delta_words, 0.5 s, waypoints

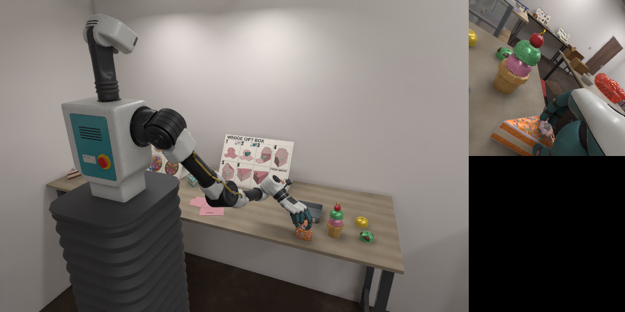R 284 736 1058, 23 95 -21, 70 -31 -65, 34, tips 15 23 124, 24 71 125, 6 73 125, -10 40 64, -21 39 58. Base. Camera 789, 0 36 93, 100 1 0

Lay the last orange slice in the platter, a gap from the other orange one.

R left 1 up 14 away 1 tipaway 0 close 16t502518495i499488498m500488497r500501494l500501495 B500500500
